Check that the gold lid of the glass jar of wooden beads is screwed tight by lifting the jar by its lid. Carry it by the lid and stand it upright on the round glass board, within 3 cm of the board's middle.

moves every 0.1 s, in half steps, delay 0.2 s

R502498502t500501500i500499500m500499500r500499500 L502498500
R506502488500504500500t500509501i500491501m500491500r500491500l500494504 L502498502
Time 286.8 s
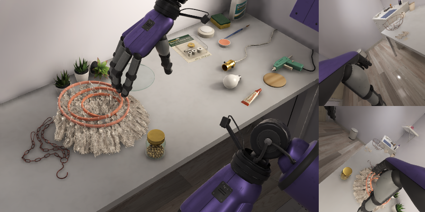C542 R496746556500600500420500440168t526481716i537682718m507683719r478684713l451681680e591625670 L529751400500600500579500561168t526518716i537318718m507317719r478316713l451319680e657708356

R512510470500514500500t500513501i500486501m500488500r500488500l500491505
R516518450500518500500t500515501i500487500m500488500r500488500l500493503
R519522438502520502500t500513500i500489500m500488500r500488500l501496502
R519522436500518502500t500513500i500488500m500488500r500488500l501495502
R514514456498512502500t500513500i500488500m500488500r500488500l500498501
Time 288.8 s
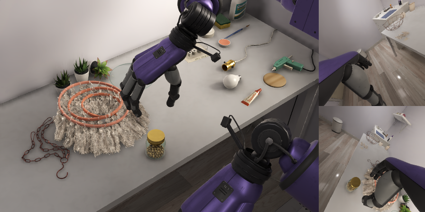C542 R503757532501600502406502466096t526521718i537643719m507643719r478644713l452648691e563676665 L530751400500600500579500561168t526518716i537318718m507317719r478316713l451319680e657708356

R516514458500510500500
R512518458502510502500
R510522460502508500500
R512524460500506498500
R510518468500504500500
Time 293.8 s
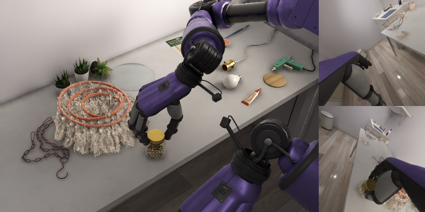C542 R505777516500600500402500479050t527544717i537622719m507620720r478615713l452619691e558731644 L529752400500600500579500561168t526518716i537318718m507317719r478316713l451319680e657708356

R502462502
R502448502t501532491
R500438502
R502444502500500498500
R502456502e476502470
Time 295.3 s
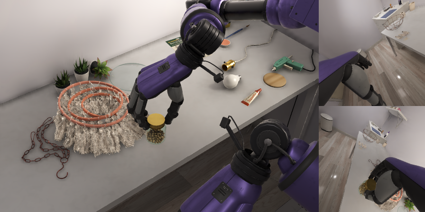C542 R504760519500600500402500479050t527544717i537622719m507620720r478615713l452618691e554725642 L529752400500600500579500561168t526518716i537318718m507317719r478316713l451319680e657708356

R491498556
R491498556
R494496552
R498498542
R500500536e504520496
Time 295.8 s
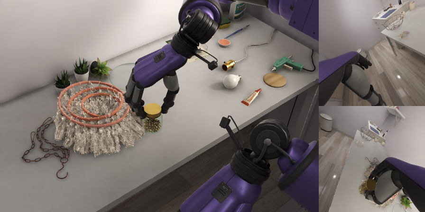C542 R502760532500600499402500478050t527544717i537622719m507620720r478615713l452618691e562706660 L529752400500600500579500561168t526518716i537318718m507317719r478316713l451319680e657708356

R500502536
R502500532e502514498
R504500526e496496496
R502498522t501532492m501485495e494484500
R502498522502498500500e494482502
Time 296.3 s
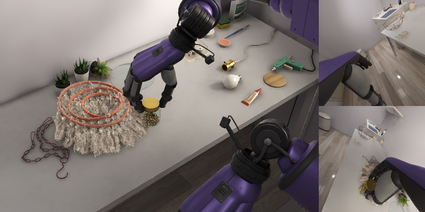C542 R500760539500600499402500479050t527544717i537622719m507620720r478615713l452618691e568705666 L529752400500600500579500561168t526518716i537318718m507317719r478316713l451319680e657708356

R500496522e492482500
R496496532e502500504
R489496554e520526506
R487498574e534540508
R485498588e542540510
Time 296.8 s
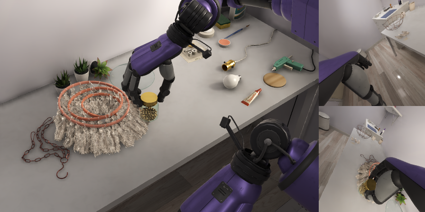C542 R499759547500600499402500479050t526544717i537621719m507620720r478615713l452618691e575716668 L529752400500600500579500561168t526518716i537318718m507317719r478316713l451319680e657708356

R483496596e542534510
R481496602504502500500e536524508
R479498602e528514508
R479498602e522506508
R479496602e516500508
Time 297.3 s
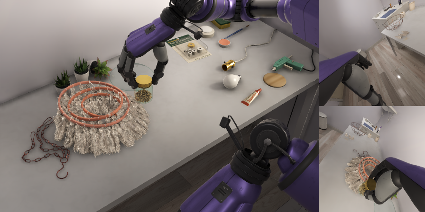C542 R493759573500600498402499478050t526544717i537621719m507620720r478615713l452618691e596736671 L529752400500600500579500561168t526518716i537318718m507317719r478316713l451319680e657708356

R479496604e512496508
R479496604e506496506
R479496604e504492508
R479498604e502490508
R479512600e504492506
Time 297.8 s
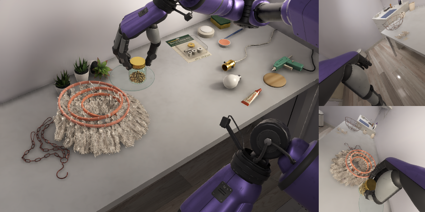C542 R487759602500600498402500478050t526544717i537621719m507620720r478615713l452618691e609744672 L529752400500600500579500561168t526518716i537318718m507317719r478316713l451319680e657708356

R481530594e506498504
R485548570e510504502
R494560540
R498554516
R502540504
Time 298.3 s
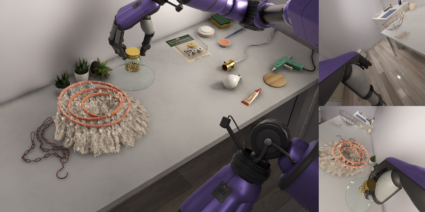C542 R482767625501600498402501478050t526544717i537621719m507620720r478615713l452618691e616747672 L529752400500600500579500561168t526518716i537318718m507317719r478316713l451319680e657708356

R502526500
R502518498
hold
hold
hold
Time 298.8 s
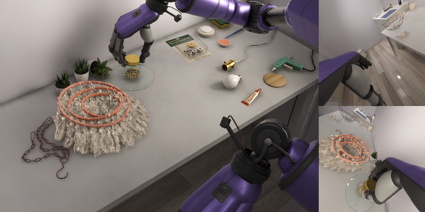C542 R482777626500600500402500479050t526544717i537621719m507620720r478615713l452618691e621750671 L529751400500600500579500561168t526518716i537318718m507317719r478316713l451319680e657708356

hold
hold
hold
R502498500
R502500498
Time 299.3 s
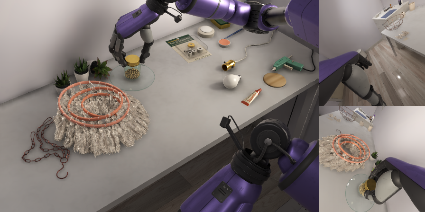C542 R482776626500600500402500479050t526544717i537621719m507620720r478615713l452618691e621750671 L529752400500600500579500561168t526518716i537318718m507317719r478316713l451319680e657708356

hold
hold
hold
Rt501518496i499489498m501491497
Rt500502500i500499500m500499500
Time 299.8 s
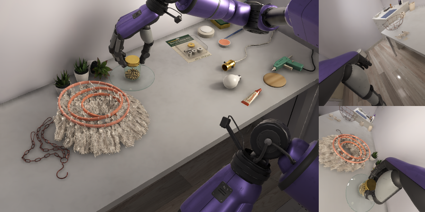C542 R482777626500600500402500479050t526544717i537621719m507620720r478615713l452618691e621750671 L529752400500600500579500561168t526518716i537318718m507317719r478316713l451319680e657708356

Rt500499500i500501500m500501500r500502500l500502500
Rt500498500i500503500m500503500r500503500l500503500
Rt500497500i500504500m500504500r500505500l500505500
Rt500493500i500507500m500508500r500510500l500510500
Rt500486500i500514500m500514500r500517500l500519500
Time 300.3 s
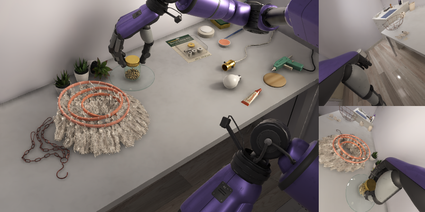C542 R482777626500600500402500479056t526541718i537624719m507623720r478618713l452621691e621750671 L529752400500600500579500561168t526518716i537318718m507317719r478316713l451319680e657708356

Rt500486500m500514499r500517500l500517499
Rr500513500l500512499
Rr500506500
hold
hold
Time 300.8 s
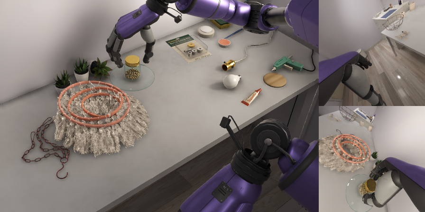C542 R482777626500600500402500479087t526525718i537638719m507639719r478639713l452642691e621750671 L529752400500600500579500561168t526518716i537318718m507317719r478316713l451319680e657708356

R502490502
R502470502m500499500
R504446500
R506424498
R520416494
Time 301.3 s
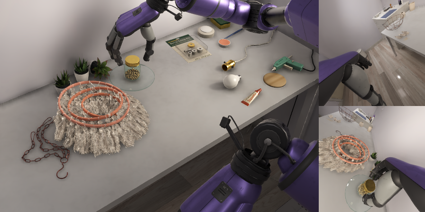C542 R482773626500600500402500479088t526525718i537639719m507639719r478640713l452643691e620750671 L529752400500600500579500561168t526518716i537318718m507317719r478316713l451319680e657708356

R542422484
R562438479e486478510
R574454475e500486510
R574468475
R560478481
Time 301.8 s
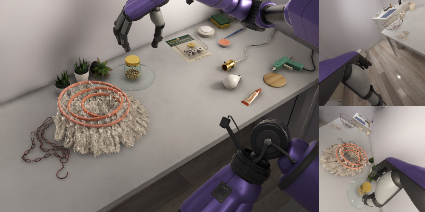C542 R492753623498600500402498480088t526525718i537639719m507639719r478640713l452643691e619747673 L529752400500600500579500561168t526518716i537318718m507317719r478316713l451319680e657708356

R538486488
R518496494
hold
hold
R502498502
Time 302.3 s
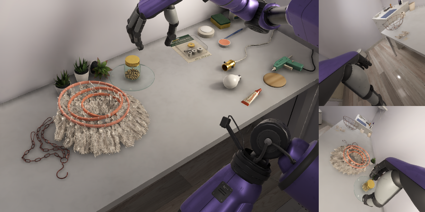C542 R503749619498600501402498479088t526525718i537639719m507639719r478640713l452643691e624749673 L530751400500600500579500561168t526518716i537318718m507317719r478316713l451319680e657708356

hold
hold
R502496502
hold
hold
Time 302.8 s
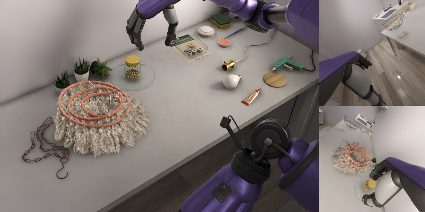C542 R503749619500600500402500479088t526525718i537639719m507639719r478640713l452643691e623748673 L529751400500600500579500561168t526518716i537318718m507317719r478316713l451319680e657708356

hold
hold
hold
hold
hold
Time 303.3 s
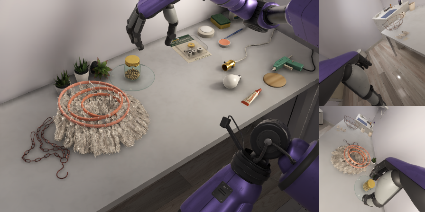C542 R503749619500600500402500479088t526525718i537639719m507639719r478640713l452643691e622748673 L529752400500600500579500561168t526518716i537318718m507317719r478316713l451319680e657708356

hold
hold
hold
hold
hold
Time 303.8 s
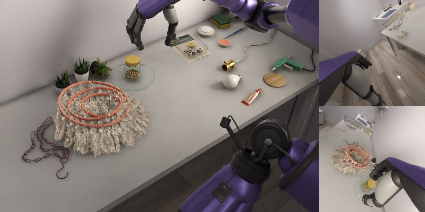C542 R503749619500600500402500479088t526525718i537639719m507639719r478640713l452643691e622748673 L529751400500600500579500561168t526518716i537318718m507317719r478316713l451319680e657708356

hold
hold
hold
hold
hold
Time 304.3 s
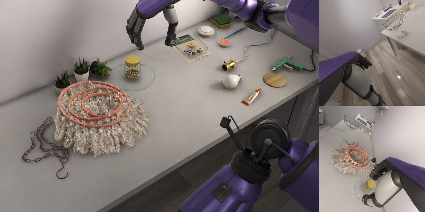C542 R503749619500600500402500479088t526525718i537639719m507639719r478640713l452643691e622748673 L529751400500600500579500561168t526518716i537318718m507317719r478316713l451319680e657708356

done
